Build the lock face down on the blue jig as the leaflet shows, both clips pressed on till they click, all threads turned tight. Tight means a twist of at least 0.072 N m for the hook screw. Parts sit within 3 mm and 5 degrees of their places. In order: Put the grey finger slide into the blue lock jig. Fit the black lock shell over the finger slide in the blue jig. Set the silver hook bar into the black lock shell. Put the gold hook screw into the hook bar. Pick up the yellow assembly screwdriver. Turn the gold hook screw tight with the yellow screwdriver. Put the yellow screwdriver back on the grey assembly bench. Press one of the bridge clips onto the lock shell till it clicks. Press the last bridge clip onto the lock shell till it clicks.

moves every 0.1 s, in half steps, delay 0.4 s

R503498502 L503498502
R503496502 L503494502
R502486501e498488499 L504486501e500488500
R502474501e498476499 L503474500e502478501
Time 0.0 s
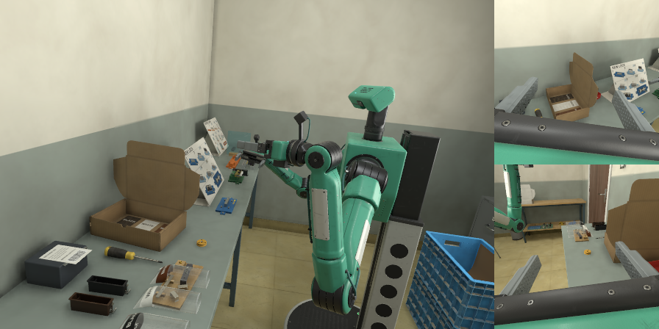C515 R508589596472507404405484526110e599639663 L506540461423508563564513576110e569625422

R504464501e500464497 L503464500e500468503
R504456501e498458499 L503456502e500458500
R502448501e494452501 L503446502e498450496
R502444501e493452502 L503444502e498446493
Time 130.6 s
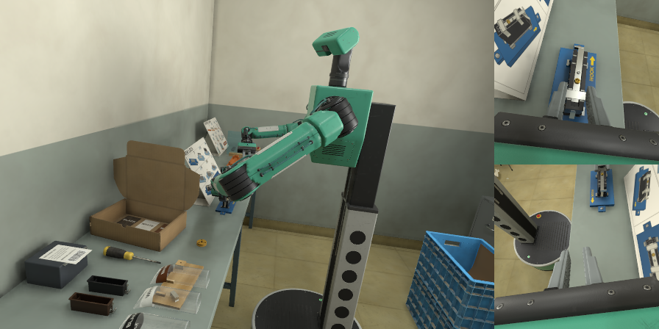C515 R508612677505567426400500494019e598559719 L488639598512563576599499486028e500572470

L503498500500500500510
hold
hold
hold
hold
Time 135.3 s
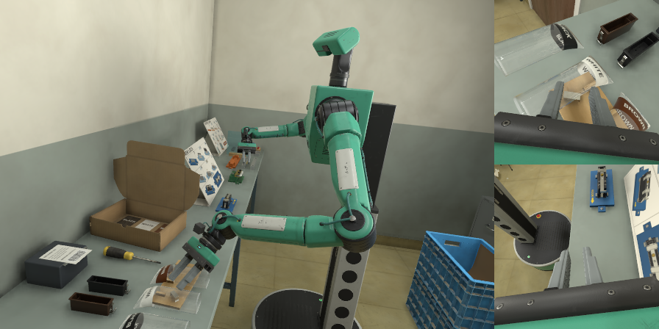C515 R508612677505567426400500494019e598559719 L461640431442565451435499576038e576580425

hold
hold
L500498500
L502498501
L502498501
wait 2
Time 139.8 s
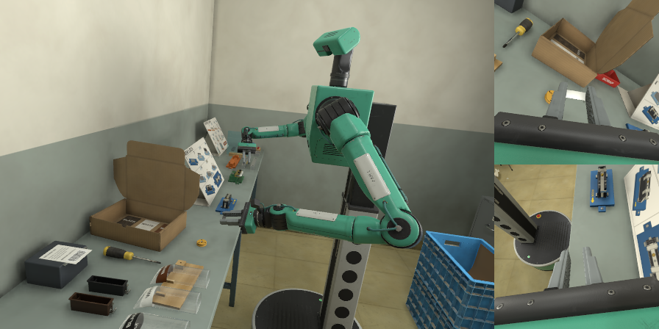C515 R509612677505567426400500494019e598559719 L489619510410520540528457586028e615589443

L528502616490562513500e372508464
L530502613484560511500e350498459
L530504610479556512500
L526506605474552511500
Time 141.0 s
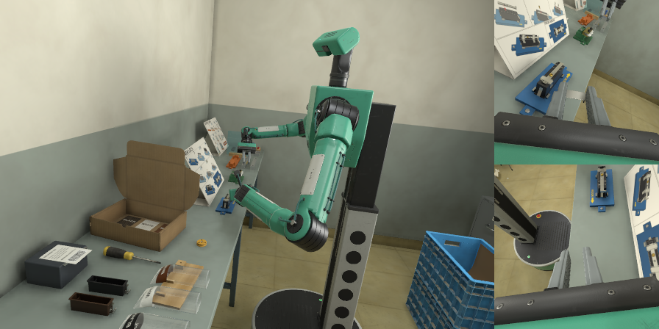C515 R508612677505567426400500494019e598559719 L503621581494532595598485511028e547595446

L466526562480512510500
L477530543487508508500
L488532526
L493520512499500502500
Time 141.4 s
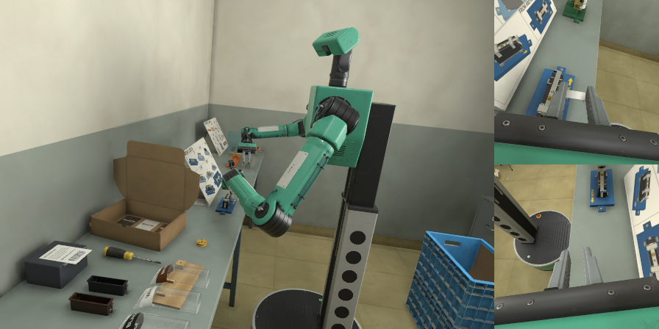C515 R508612678505567426400500494019e598559719 L496626602509554584600494493028e526597470

L499508502
hold
hold
hold
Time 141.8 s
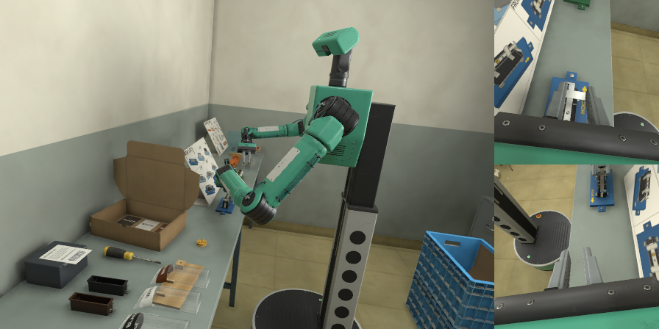C515 R508612678505567426400500494019e598559719 L491633613512563577599498487028e518597484

hold
hold
L502498497
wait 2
L498506496502500501500
L496512495
L498516493502500501500
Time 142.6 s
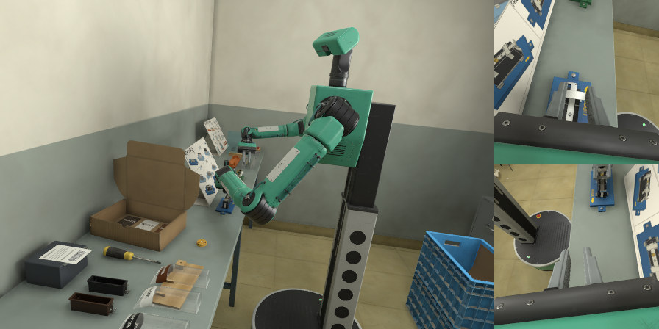C515 R508612677505567426400500494019e598559719 L490635613511563577599498487028e518597484

L500516497
L501512498
hold
L502500497
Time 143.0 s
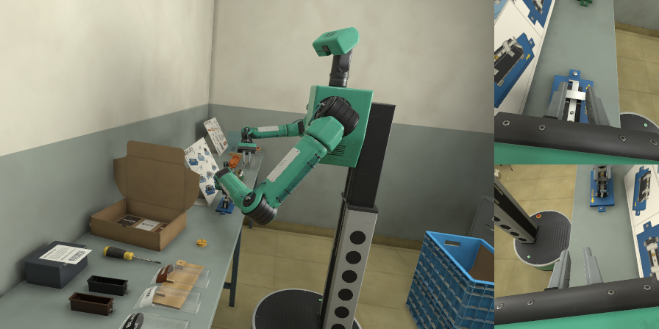C515 R508612677505567426400500494019e598559719 L490636613511562578599499487028e519597484

hold
hold
hold
hold
L501498498
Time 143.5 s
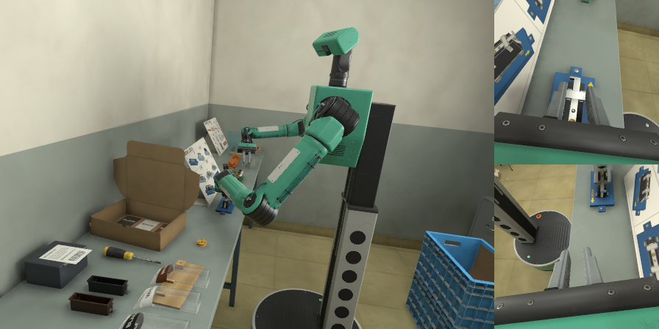C515 R508612677505567426400500494019e598559719 L490639613511562578599499487028e520598484

L501500498
hold
L503502500
L503506500
L502510497
L502514497
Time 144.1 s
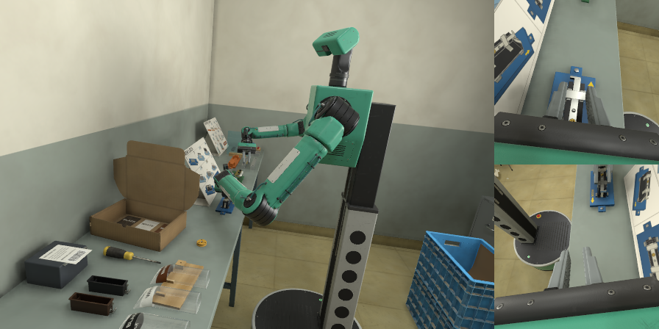C515 R508612677505567426400500494019e598559719 L490639613511562578599499487028e520598484

L502516497
hold
hold
L503510500
L504506498
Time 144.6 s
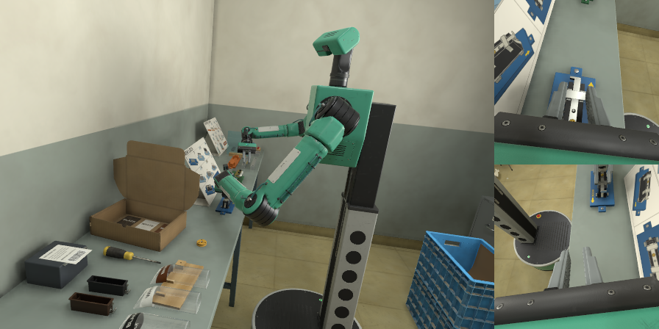C515 R509612677505567426400500494019e598559719 L490639613511561579599499487028e520598484

L504500498
L503496500
L503494500
hold
L502496497
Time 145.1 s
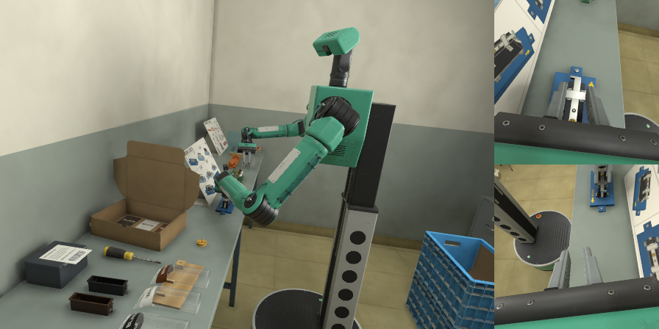C515 R508612677505567426400500494019e598559719 L490639613511562578599499487028e520598484

hold
hold
L502500497
L501502496
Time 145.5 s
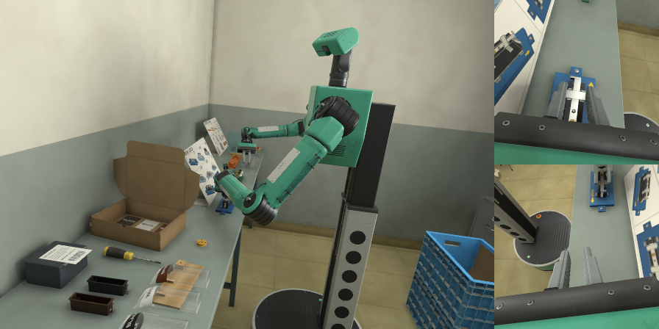C515 R508612677505567426400500494019e598559719 L490639613511562578599499487028e520598485

L502504494
L502502497
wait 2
L502500497502500501510
hold
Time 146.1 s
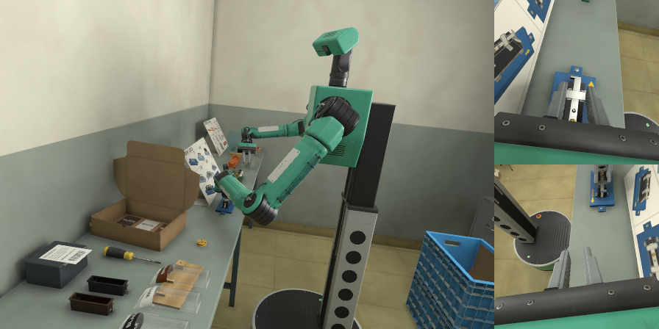C515 R509612678505567426400500494019e598559719 L490639613511562578599499487028e520598484

hold
hold
hold
hold
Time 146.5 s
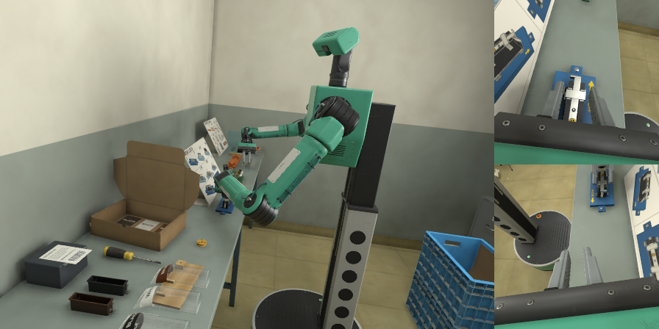C515 R508612677505567426400500494019e598559719 L490640613510562578599499487038e520598484

L501484496500500500522
L502468491
L499452474
L495446456
L493440440
L493442432
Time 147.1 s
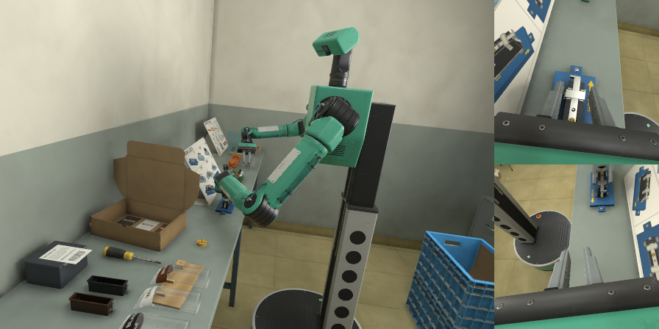C515 R508612677505567426400500494019e598559719 L490639612511562578599499487046e520598484

L494448435
L495456444
L495466456
L497478470
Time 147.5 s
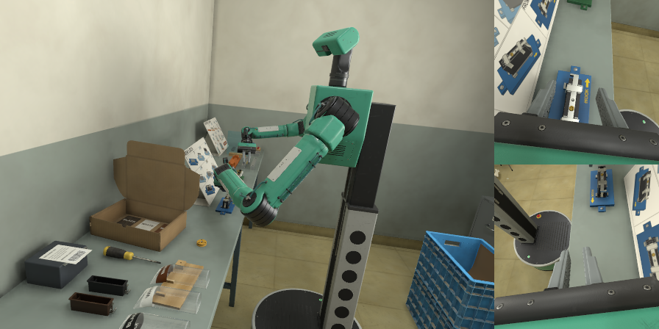C515 R508612677505567426400500494019e598559719 L488628604510562578599500487060e518594475

L499488484
hold
hold
hold
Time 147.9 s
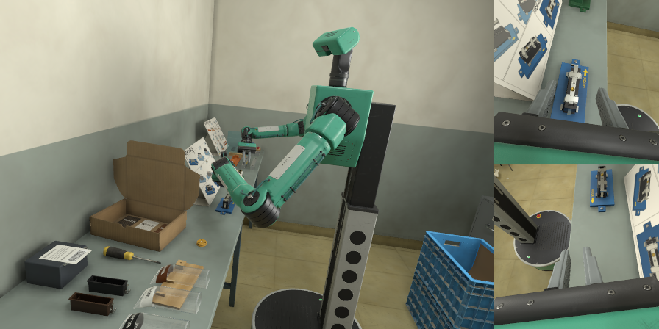C515 R509612677505567426400500494019e598559719 L487618591510562578599500487060e518588463

hold
hold
hold
hold
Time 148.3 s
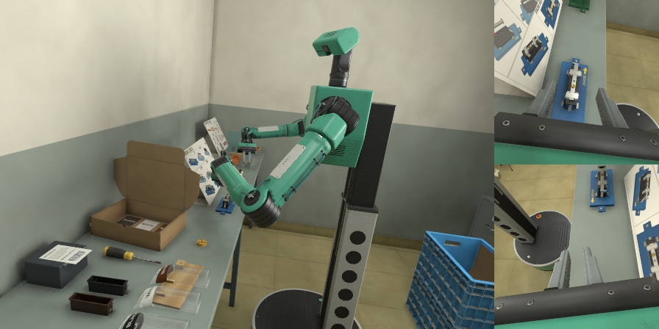C515 R508612677505567426400500494019e598559719 L487617590510562578599500487060e518588462

hold
hold
hold
hold
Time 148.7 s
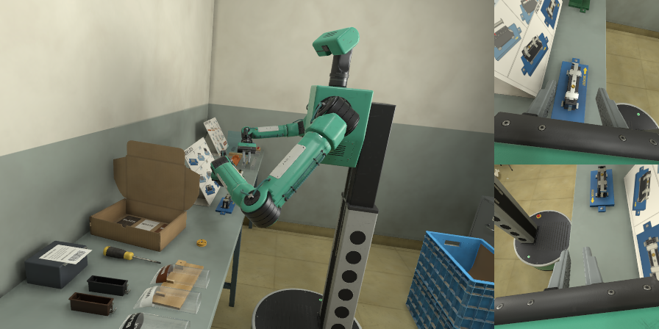C515 R508612677505567426400500494019e598559719 L487617590511562578599500487060e518588462

hold
hold
hold
hold
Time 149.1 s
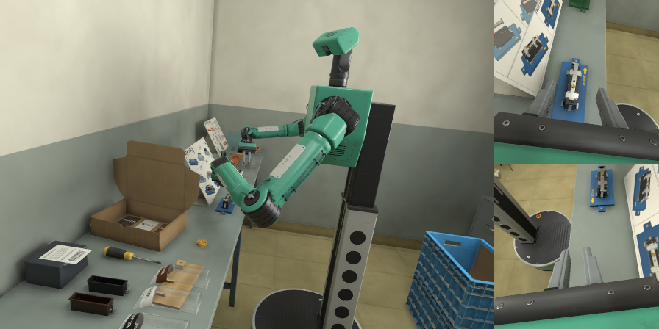C515 R508612677505567426400500494019e598559719 L487617590511562578599500487060e518588462

done
